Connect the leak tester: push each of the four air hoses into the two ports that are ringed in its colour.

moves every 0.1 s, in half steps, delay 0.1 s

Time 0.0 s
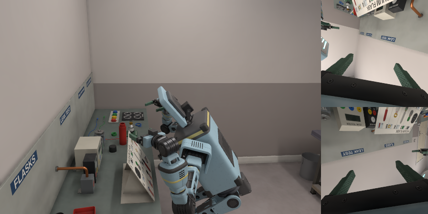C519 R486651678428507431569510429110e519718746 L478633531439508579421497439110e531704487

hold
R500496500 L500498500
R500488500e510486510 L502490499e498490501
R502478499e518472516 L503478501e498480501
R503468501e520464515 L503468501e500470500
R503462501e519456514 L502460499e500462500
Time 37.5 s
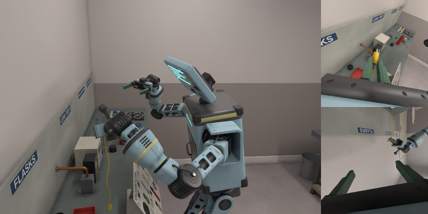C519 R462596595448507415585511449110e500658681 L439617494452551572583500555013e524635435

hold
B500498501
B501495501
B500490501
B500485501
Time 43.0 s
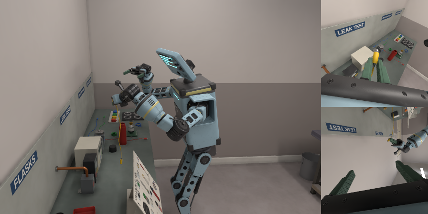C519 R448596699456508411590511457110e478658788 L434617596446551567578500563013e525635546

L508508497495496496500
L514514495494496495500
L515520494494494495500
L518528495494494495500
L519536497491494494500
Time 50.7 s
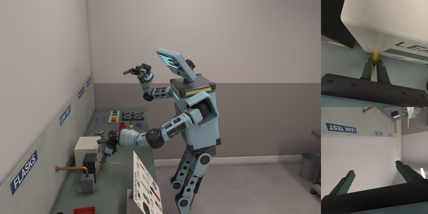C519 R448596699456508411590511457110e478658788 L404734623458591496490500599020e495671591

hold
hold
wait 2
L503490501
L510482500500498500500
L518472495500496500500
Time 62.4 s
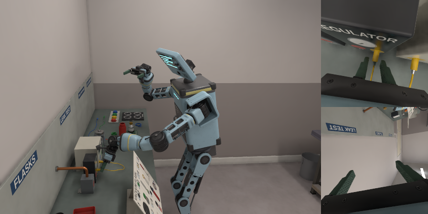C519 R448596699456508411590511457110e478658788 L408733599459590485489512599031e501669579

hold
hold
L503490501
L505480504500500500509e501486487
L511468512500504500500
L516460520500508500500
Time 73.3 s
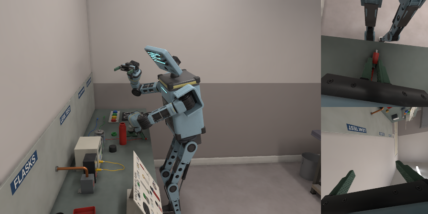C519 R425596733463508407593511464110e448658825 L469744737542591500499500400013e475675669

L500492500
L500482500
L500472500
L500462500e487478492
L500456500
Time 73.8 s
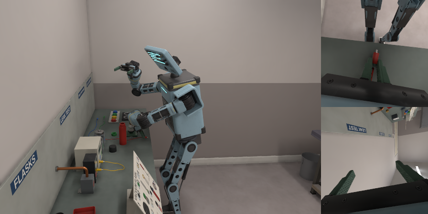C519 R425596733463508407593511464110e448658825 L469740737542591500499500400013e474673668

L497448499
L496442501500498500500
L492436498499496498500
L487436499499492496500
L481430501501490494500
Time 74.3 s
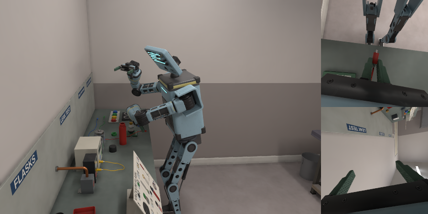C519 R425596733463508407593511464110e448658825 L468724737543590500501500400013e471666665

L477428501500488493500e487464495
L471428500500484493500e488462496
L464428500502482492500e491466497
L460432501502478489500
L455440502502476489500
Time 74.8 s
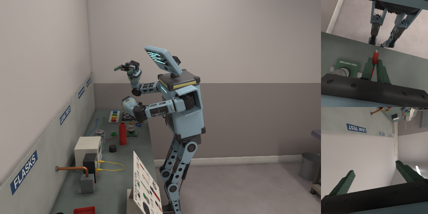C519 R425596733463508407593511464110e448658825 L460704737548587508516500401013e468657664

L448444502502472489500
L443446502504470488500
L439452503505468487500
L435456503505466487500
L432456503507464486500
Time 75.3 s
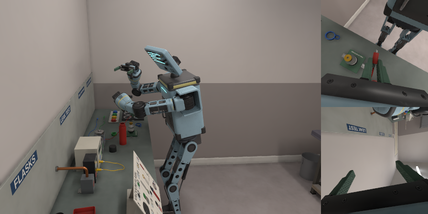C519 R425596733463508407593511464110e448658825 L445690738554580525543500409013e466651666

L433456504508466487500
L432458503509466489500
L432456503509466489500
L435460503509468489500
L459472504505478494500
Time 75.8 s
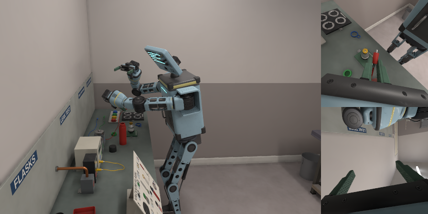C519 R425596733463508407593511464110e448658825 L426678738551571549569500428013e465644673

L485490503
hold
hold
hold
hold
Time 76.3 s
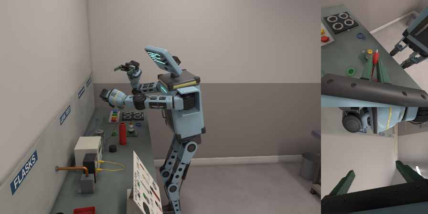C519 R425596733463508407593511464110e448658825 L422675739549569553574500432013e466640678

hold
L502502499
hold
hold
hold
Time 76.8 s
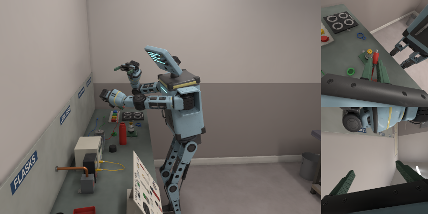C519 R425596733463508407593511464110e448658825 L422675739549569553574500432013e466641677

L500498500500498500500
L501496497
L502494492501494502500
L501492487501492502500e496508447
L502488482498488501500
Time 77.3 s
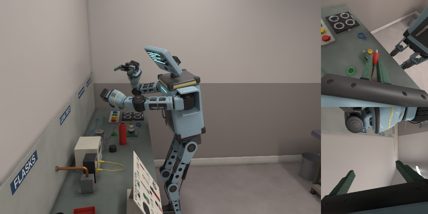C519 R425596734463508407593511464110e448658825 L423674738546569555576501435013e465642673

L503482479498486501500
L505480475498482501500
L504478471497480502500
L505476465497476502500
L506472462496474501500
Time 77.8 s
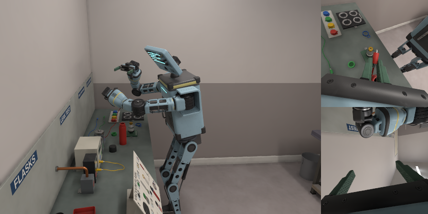C519 R425596733463508407593511464110e448658825 L424669731536572560585501448013e465644656

L507468457496470501500
L506464452497468502500
L507462447494466502500e524480418
L509460446493464500500
L509460446494464502500
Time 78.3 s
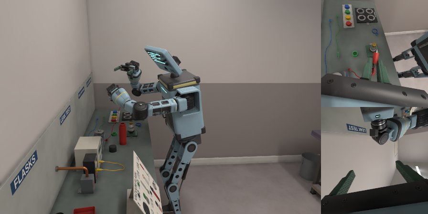C519 R425596733463508407593511464110e448658825 L426660718516575564597500476013e470642634

L506462445494464502500
L507460442493464500500
L508460444494464499500
L508460444494464499500e534464448
L509460443493464497500
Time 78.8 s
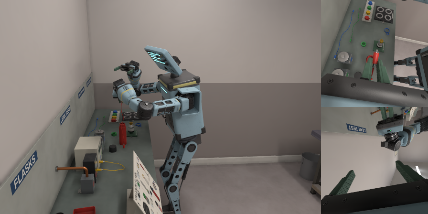C519 R425596733463508407593511464110e448658825 L428649703493578562599500511013e478635617

L509460443493464497500
L509460443493464497500
L508460441493464497500
L508460441493464497500
L509460443493464497500
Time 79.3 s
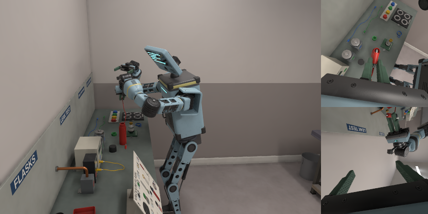C519 R425596733463508407593511464110e448658825 L430638687475582551590500543013e488626606

L511458442495464496500
L510460440495464496500e534464479
L510460440494462495500e534462482
L511460442494462495500
L513462441494464495500
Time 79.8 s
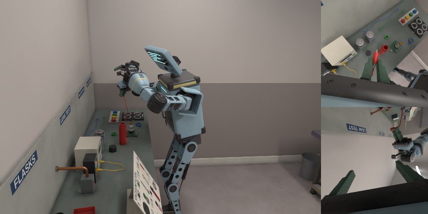C519 R425596733463508407593511464110e448658825 L433627671463586536569499572013e497617599

L512466443497466495500
L512472446497466495500
L511484449497468495500
L510494454497472495500
L509508460498476497500
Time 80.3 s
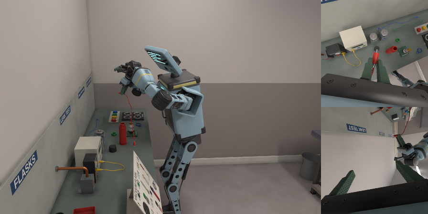C519 R425596733463508407593511464110e449658825 L437620656458588521544499590013e504611596

L510520464498478497500
L509532467498480497500
L509542467498484497500e526510482
L512554468496486498500e530516480
L513562469494488499500
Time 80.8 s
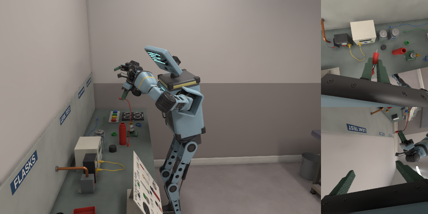C519 R425596733463508407593511464110e448658825 L439628647458590511526500597013e509613592

L515572468493492500500
L516582467493492500500
L518588466494494502500
L519592463491496501500
L517590457488494501500
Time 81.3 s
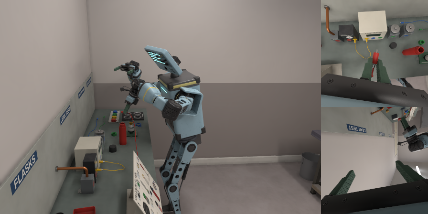C519 R425596733463508407593511464110e448658825 L444650638457590502519507598013e519622586

L513586452487494502500
L509582443485494503500
L508578437485492503500e541522489
L502574431485490503500
L495570428484492501500
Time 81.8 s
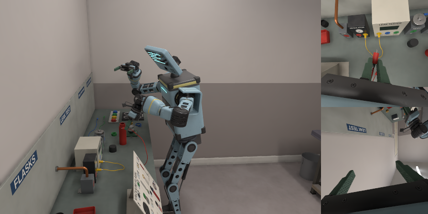C519 R425596733463508407593511464110e448658825 L446673622455588487512520597013e530631582

L490568425483492500500
L486564422482492502500
L478560421482490502500
L471560418481490501500
L466560422483492500500
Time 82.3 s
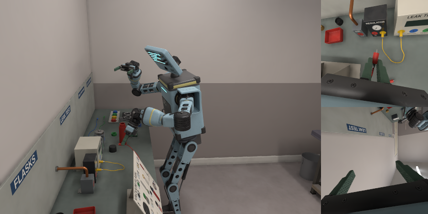C519 R425596733463508407593511464110e449658825 L442691601456585470503535594013e534637581

L464560423486492500500e475514505
L463562428487492502500e468514507
L463564431487492502500
L466566439488492501500
L469564444490494500500
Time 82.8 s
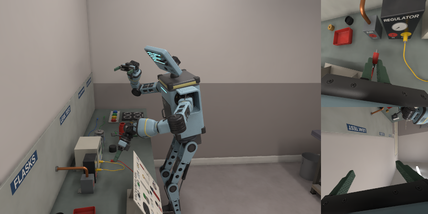C519 R425596733463508407593511464110e448658825 L433708581459580455497548588013e526642583

L475564452492494498500
L477558460493494500500
L479554466496496501500
L482550474496496501500
L488544482
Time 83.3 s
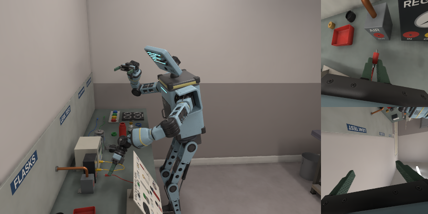C519 R425596733463508407593511464110e448658825 L426724569462577448493553584013e517650587

L491540487500498500500
L493534490
L497526495e487508509
L498518497
L498510497
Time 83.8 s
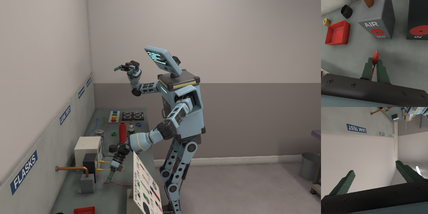C519 R425596733463508407593511464110e448658825 L424734566463576447492554584013e512655590

L502508499500498500500
hold
hold
L491496497
L482494495
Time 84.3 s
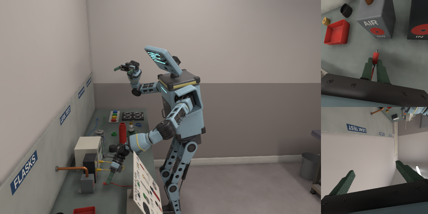C519 R425596733463508407593511464110e448658825 L424735565463576447491554584013e512656591

L476492492
L473494492
L473492492500502500500
L474492494
L478494496
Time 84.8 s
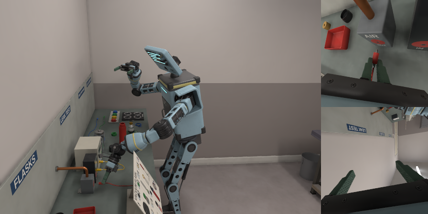C519 R425596733463508407593511464110e448658825 L418733563463576447491554584013e507656594

L480498499498500501500
L484500498
L487500499
L487500499
L487498499499500503500
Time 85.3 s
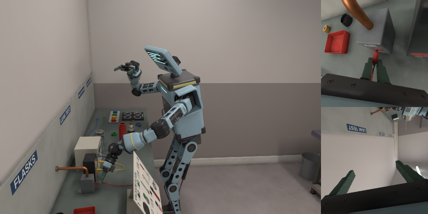C519 R425596733463508407593511464110e448658825 L413733563463576447491554583013e503657597

L484498501
L478496500
L477496501499502506500
L472494502498502508500
L468494502
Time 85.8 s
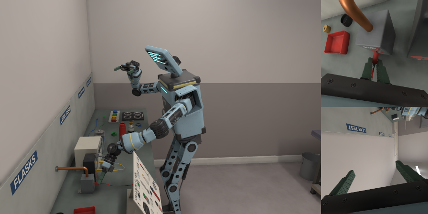C519 R426596733463507407593511464110e448658825 L412733562463576446490555583013e501658598

L468492502498502508500
L471492503
hold
L471492503501504509500
hold
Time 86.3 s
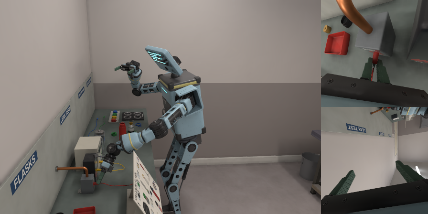C519 R426596733463507407593511464110e448658825 L411733562463575445489555583013e499659600

hold
L481494503499504506500
L489496502499504503500
L497496502500504500500
L501498502
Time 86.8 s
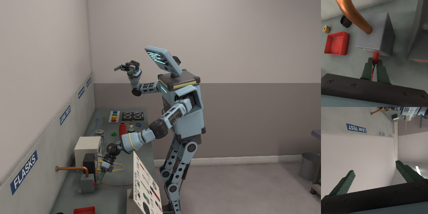C519 R425596733463508407593511464110e448658825 L411733562464576446490554583013e500658599

L502498503500502500500
hold
hold
L501498502500500500500
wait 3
L503498501500500500518
hold
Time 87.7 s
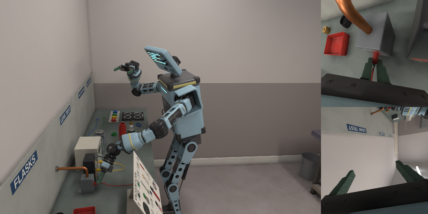C519 R425596733463508407593511464110e448658825 L411733562463576446491554583013e500658599

hold
hold
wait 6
L497498499
hold
hold
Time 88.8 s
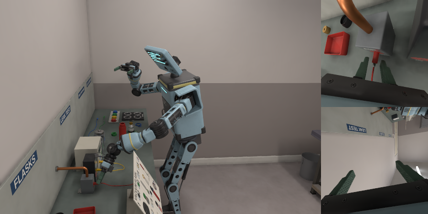C519 R425596733463508407593511464110e448658825 L411733562463576446491555583031e501658598

hold
L504494507
L509484513500500500509
L511474519500502500500
L511468527503506501500
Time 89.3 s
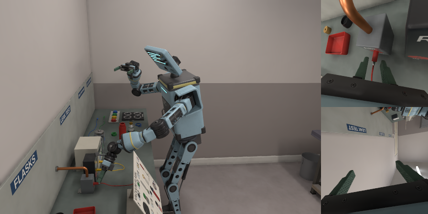C519 R425596733463508407593511464110e448658825 L412730564463576446491555583039e502657597

L513468537506512501500
L516468542507518500500
L516474542509522499500
L516482542509526499500
L516490542510528500500
